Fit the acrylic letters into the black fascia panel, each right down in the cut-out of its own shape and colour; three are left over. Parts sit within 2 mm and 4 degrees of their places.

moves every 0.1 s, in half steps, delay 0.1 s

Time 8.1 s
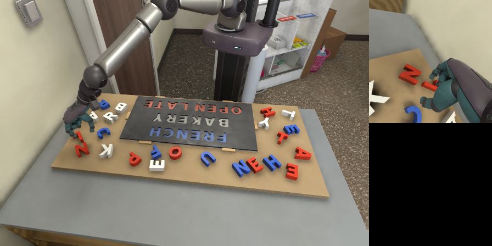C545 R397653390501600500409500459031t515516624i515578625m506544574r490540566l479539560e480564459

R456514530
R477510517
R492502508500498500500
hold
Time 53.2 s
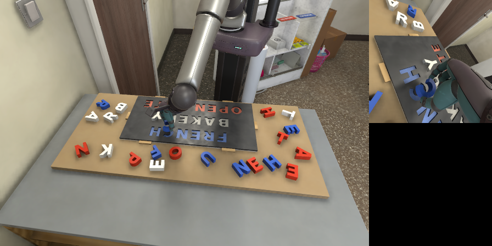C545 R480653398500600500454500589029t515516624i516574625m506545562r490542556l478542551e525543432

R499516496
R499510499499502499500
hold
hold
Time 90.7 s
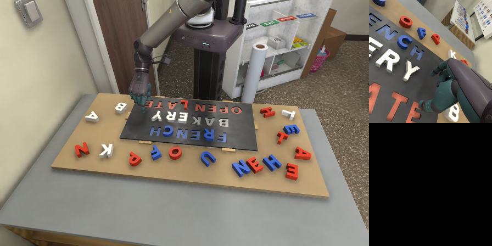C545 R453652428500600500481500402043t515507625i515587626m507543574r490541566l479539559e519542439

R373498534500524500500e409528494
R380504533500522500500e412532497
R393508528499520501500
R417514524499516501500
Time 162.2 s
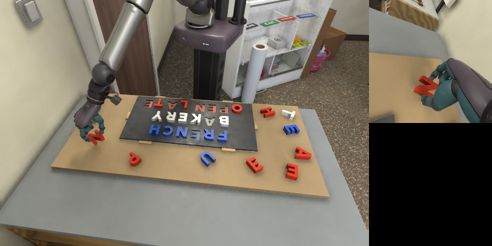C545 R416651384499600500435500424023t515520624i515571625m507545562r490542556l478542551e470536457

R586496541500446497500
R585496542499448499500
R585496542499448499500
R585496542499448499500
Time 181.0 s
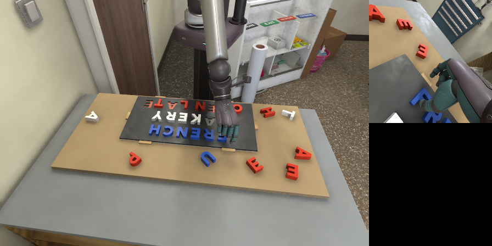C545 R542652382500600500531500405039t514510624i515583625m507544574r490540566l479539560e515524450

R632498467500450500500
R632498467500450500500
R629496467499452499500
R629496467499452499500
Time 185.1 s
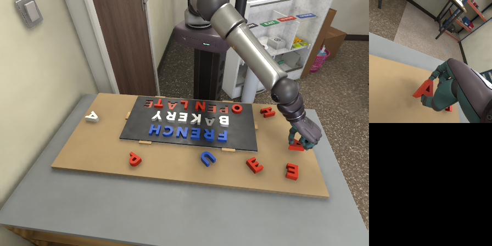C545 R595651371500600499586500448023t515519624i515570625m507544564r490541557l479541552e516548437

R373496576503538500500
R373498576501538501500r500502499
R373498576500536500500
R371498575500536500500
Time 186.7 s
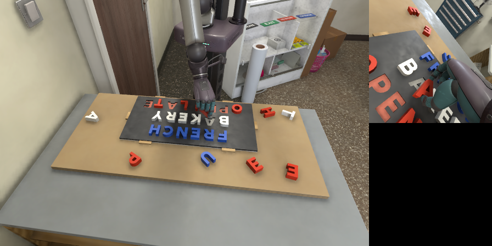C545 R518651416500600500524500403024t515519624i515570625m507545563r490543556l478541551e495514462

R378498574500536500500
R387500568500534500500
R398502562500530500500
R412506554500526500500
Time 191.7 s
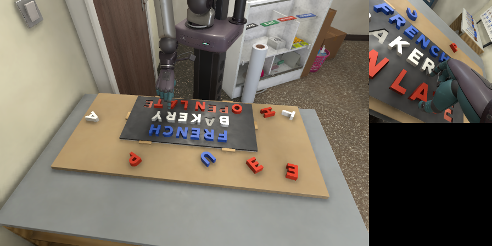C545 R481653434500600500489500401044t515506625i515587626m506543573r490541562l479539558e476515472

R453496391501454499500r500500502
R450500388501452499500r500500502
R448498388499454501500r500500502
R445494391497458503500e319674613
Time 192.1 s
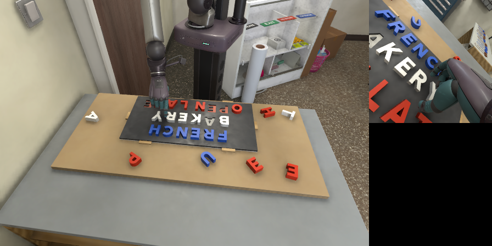C545 R475653418501600501512501401044t515507625i515587626m506543574r490541564l478539559e462520480

R439490388494458503500e344706596
R439488385496456501500
R443490384497454500500
R446494384499452499500
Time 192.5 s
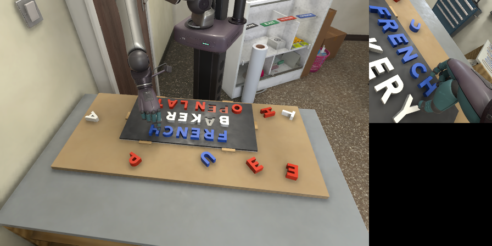C545 R465652398499600500538501408044t515507625i515587626m506543574r490541566l478539559e434556494

R449498384499452499500
R449500384499450499500
R453502391499454499500
R459508402500458500500
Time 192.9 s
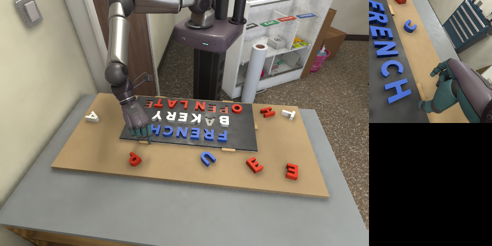C545 R458652382500600500558500419044t515507625i515587626m506543574r490541566l478539559e435572486

R467514422500466500500
R476518442500474500500
R484514465499484501500
R492508483
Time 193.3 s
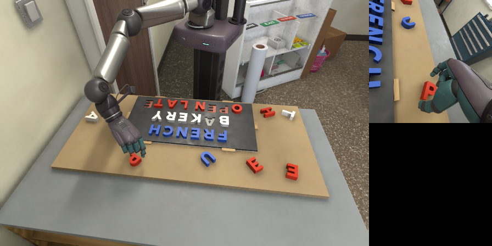C545 R452654368500600500574500432044t515507625i515587626m506543574r490541566l478539559e445583468

hold
hold
R499498501500500500500
hold
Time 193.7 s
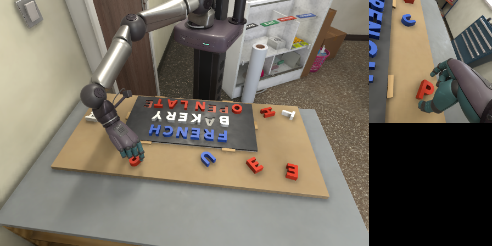C545 R451655365500600500576500435044t515507625i515587626m506543574r490541566l478539559e448585464

hold
R501514501t500501500i501499500
R501528501t500504500i501496500
R501532501i500496500
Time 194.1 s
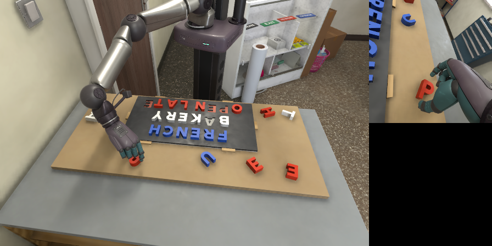C545 R451656365500600500576500435043t515507625i515586626m506543574r490541566l478539559e448585464

R500526503t500504500i500496500
Rt500503500i500496500
R501508504t500503500i500496500
Rt500503500i500495500
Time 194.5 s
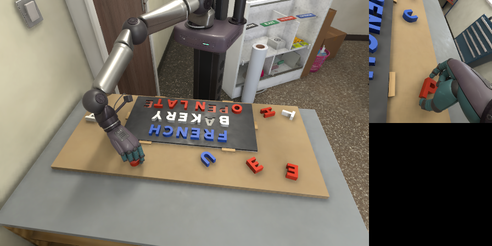C545 R451660365500600500576500435035t515512625i515581626m506543574r490541566l478539559e449587463

Rt500503500i500495500
Rt500504500i500494500
Rt500500499i500499500
Rt500505499i500495499m500500499
Rt501510499i501490498m500500497r500500497l501500497
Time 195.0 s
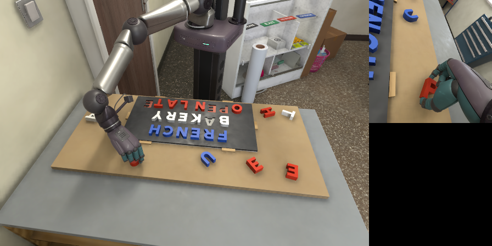C545 R451660365500600500576500435031t515514624i515576626m506543574r490541566l478539559e449588463

Rt500513499i501487498
Rm500500497r500500497
R500494503t500515499i501487498m500500497r500500497l501500498
R500474503t501514498m500500497l501500498e497496500
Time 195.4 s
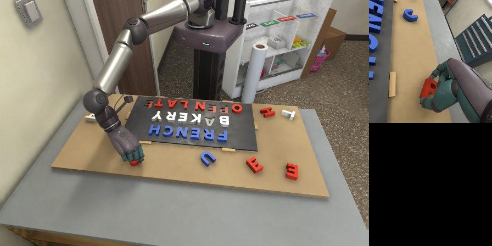C545 R451660365500600500576500435030t515515624i515575625m506543571r490541563l479539557e449588463

R503454503m500500497r500500497l500500498
R518446513500506500500i502486498m500500497l500500498
R541452530500512500500m500500497r500501497l500500498
R568466551500522500500
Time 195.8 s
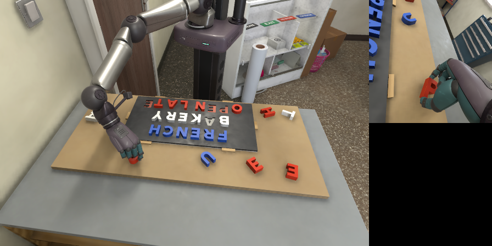C545 R452655365500600500576500435029t515515624i515575625m506544567r490540559l479539554e447585465

R593476568500530500500m500501498l500501498
R610486579499536499500m500501498r499501498e453422581
R620494586499538499500e470404566
R626498589499540499500e494382540
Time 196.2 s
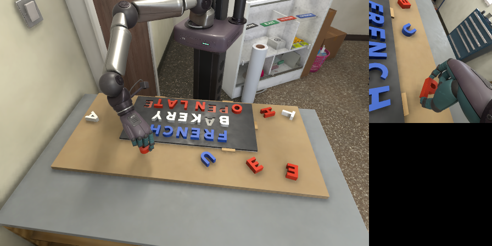C545 R466651375499600500564500423030t515515624i515575626m506544563r490542556l479540551e438571480

R627500591500538497500i501486497m500501499r500501499l500501500
R617500583500536497500
R603502575500532497500
R592502566501528499500
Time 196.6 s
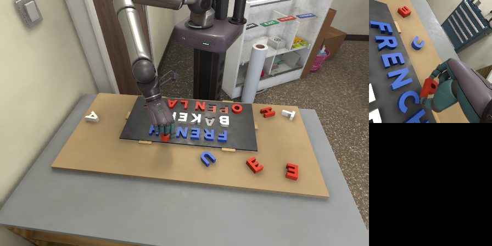C545 R485651388499600500547500411030t515515624i515575625m506545562r490543556l478541551e444547478

R585500562503526497500
R579494557500526497500e715358409
R572490552499526499500
R575490555497530500500e688426450
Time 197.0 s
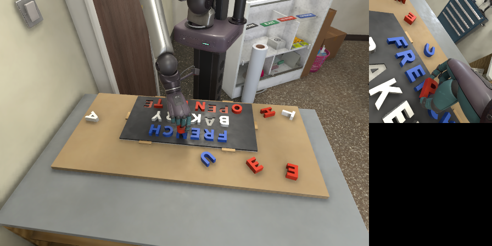C545 R499652398501600501534501406030t515515624i515575625m506545562r490543556l478541551e475522464

R588492565499532501500
R603496575499536501500
R613496582500540503500
R615498583500540503500
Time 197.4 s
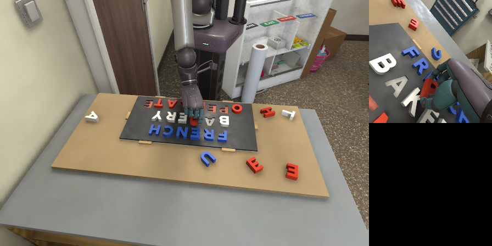C545 R511651406501600500520500402030t515515624i515575625m506545562r490543556l478541551e497516460

R610496582500540503500
R600500578499536501500
R589502569500532500500
R576508559500526500500
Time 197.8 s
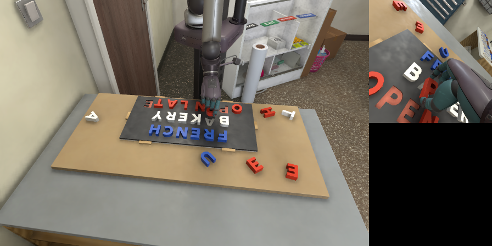C545 R531651420500600500496500400030t515515624i515575625m506545562r490543556l478541551e532513463

R562514548501520501500
R548520537500516500500
R535524527500512500500
R521524518500508500500
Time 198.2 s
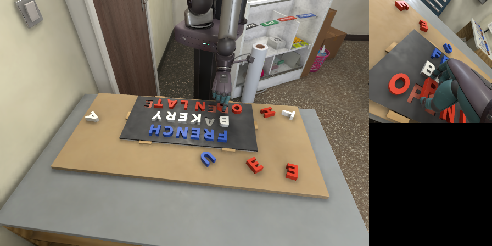C545 R540653427500600500486500401030t515515624i515575625m506545562r490543556l478541551e543514465

R514520511
R507512507
hold
R500502503
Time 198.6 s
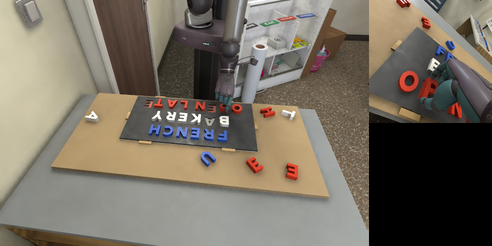C545 R543656429500600500482500402030t515515624i515575625m506545562r490543556l478541551e547517464

hold
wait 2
R500502503
R500506503
R500510503
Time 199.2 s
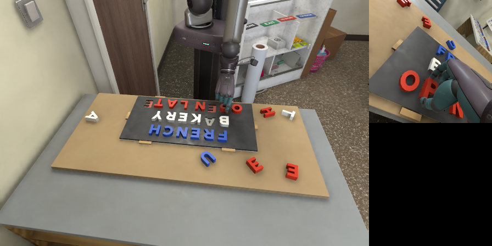C545 R543657429500600500482500402030t515515624i515575625m506545562r490543556l478541551e548518464

R499512501
R499512501
R499510501
Rt500514498
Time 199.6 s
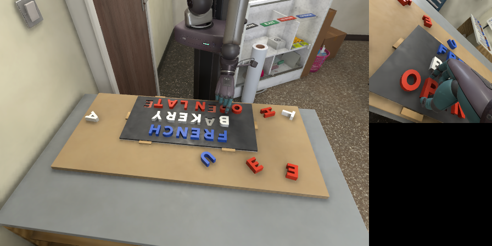C545 R543659429500600500482500402030t515515624i515575625m506545562r490543556l478541551e548519462

R500504503
hold
hold
hold
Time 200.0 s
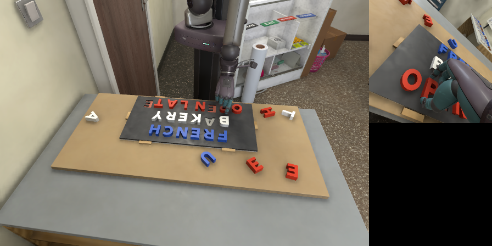C545 R543659429500600500482500402030t515515624i514575625m506545562r490543556l478541551e548520461

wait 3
R497498503t500510499i502490499
Rt500503500i501497500
R499496501t500499500i500501500
R499496501t500497500i499503500
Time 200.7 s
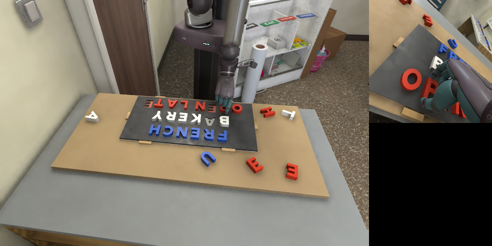C545 R543659429500600500482500402032t515514624i515576626m506545562r490543556l478541551e548520461

R499494501t500495500i499505500
R499490501t500494500i500508500m500499505r500498504l500499502
R500476503t500498500i500505500m500499506r500499504l501498505
R501462499m500500506r500498507l500499504
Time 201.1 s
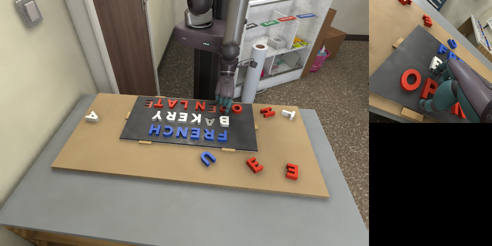C545 R543658429500600500483500402041t514508624i514583626m506544567r490541559l478540554e548519462

R504458479i501500500m500500506r500499505
R508462455500502500500m500499505r500499505l500500502
R516476417m500499504r500500502
R521486385500504500500r500500502
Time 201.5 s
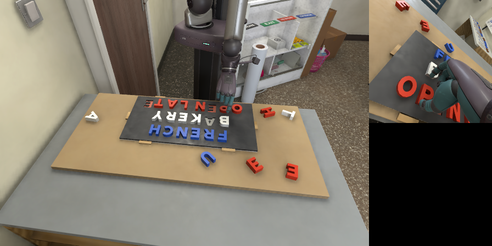C545 R544653425500600500482500402039t515509624i515583626m506544573r490540565l478540557e547515467

R524494366500506500500l501500502
R525498356500510500500
R527498354500514500500
R527498354499518499500l500499501
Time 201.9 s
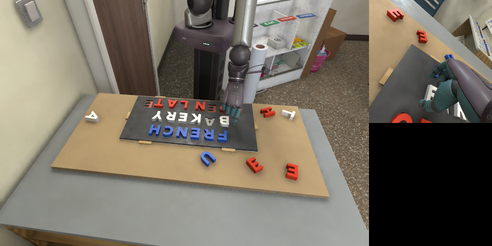C545 R548652404500600501478501402039t515509624i515583626m506544574r490540566l479540559e552518466

R531496353497522500500e670650534
R534492353497528500500e665686535
R534490359497536500500e636706528
R530490371497542503500
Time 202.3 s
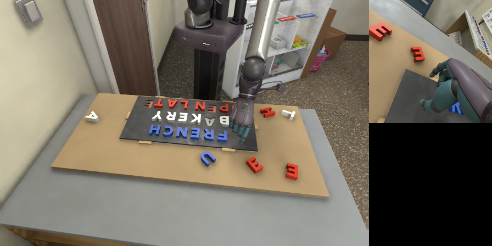C545 R552653381501600501466501406039t515509624i515583626m506544574r490540566l478539559e576538469

R524494391497548503500
R520496412499550501500
R514498432499554501500
R510498448499554501500
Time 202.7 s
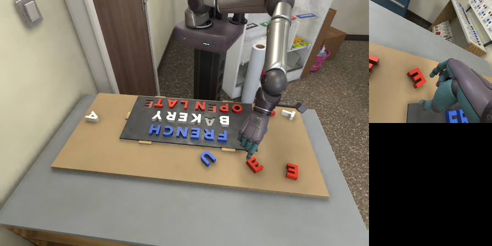C545 R556652363500600501443501418039t515509624i515583626m506544574r490540566l478539559e587567469

R506500463499554501500
R503500475497552500500
R501504484497548500500
R501508490500544500500
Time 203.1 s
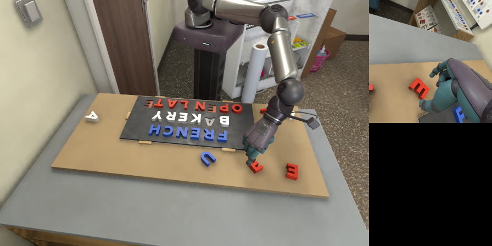C545 R557652356500600500420500440039t515509624i515583626m506544574r490540566l478539559e582580462

R500512494500534500500
R499516499500526500500
R499512501
hold
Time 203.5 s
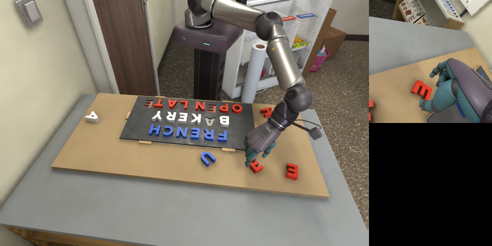C545 R558654355500600500412500453039t515509624i515583626m506544574r490540566l478539559e578583458

hold
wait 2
R500502503t501505500i500495500
R500504503
R499506504t500504500
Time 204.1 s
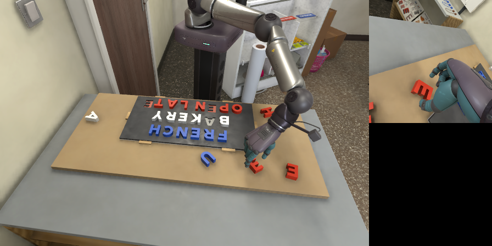C545 R557655355500600500411500455038t515510624i515582626m506544574r490540566l478539559e577584457

R499506504t500504500i500495500
R499506504i500495500
R500508503t500504500i500495500
R500512503t500504500i500494500
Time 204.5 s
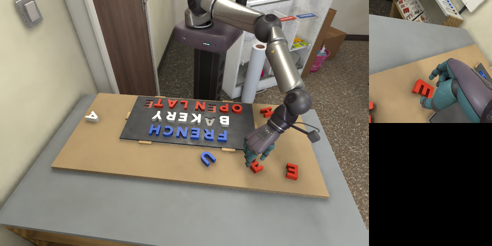C545 R557656355500600500411500455029t515516624i515575626m506544574r490540566l478539559e577585457

R500514503t500504500i500494500
R497516503t500504500i500494500
R497516503t500504500i500494500
Rt500504500i500494500
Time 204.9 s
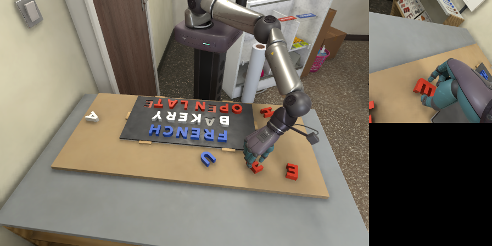C545 R558659355500600500411500454021t515521624i516568626m506544574r490540566l478539559e576586457

R500506503t500504500i500494500
Rt500502500i500497499
Rt500507499i501492498m500500499r500500499l500501499
Rt501512497i502488496m500500497r500500497l501500497
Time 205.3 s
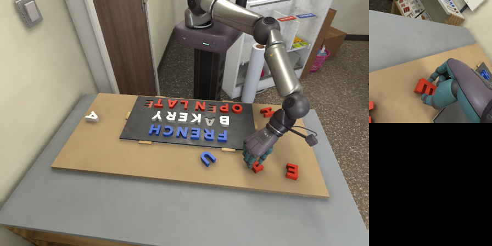C545 R557660355500600500411500455017t515523625i515564626m507544574r490540566l478539559e576587457

Rt501514497i502487496l501501497
Rt501515497i502486496m500500497r500500497
Rm500500497r500500497l501500498
Rm500500497r500500497l500500498
Rt501514497m500500497r500500497l500500498
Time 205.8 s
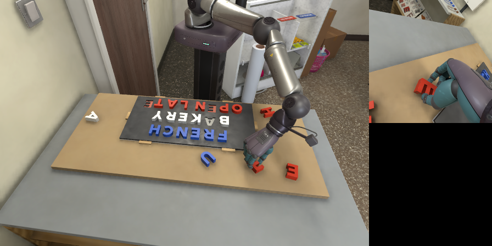C545 R558660355500600500411500455015t515524625i516563626m507544569r490540561l479540555e576587457

R497496503
R497476503m500500497r500501497l500501498
R496454504e508480506
R489444511500492500500m500500497l500501498e523472520
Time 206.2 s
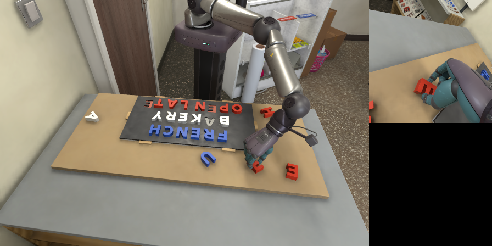C545 R557660355500600500411500455015t515524625i516564626m507544566r490540559l479540553e576587457

R477450523500484500500m500501498r500501499
R459464538500470500500
R442476552500460500500
R431486561500452500500m500500499r499501499l500501499
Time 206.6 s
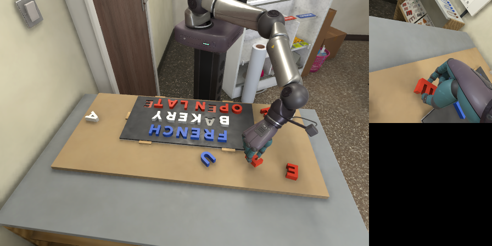C545 R555652357500600500414500448016t515524625i516564626m507545563r490541557l478541551e581581461

R426492565500448500500
R425496566499448501500e506396523
R424498568499448501500e480378503
R422500569499448501500
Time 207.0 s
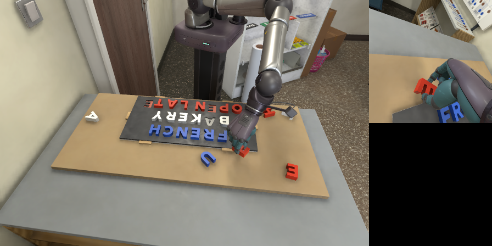C545 R544651366501600500431501427016t515524625i516564626m507545563r490542556l478542551e586568468

R424502568499448501500
R432502562500454503500
R442500555500460503500
R453496547500464503500
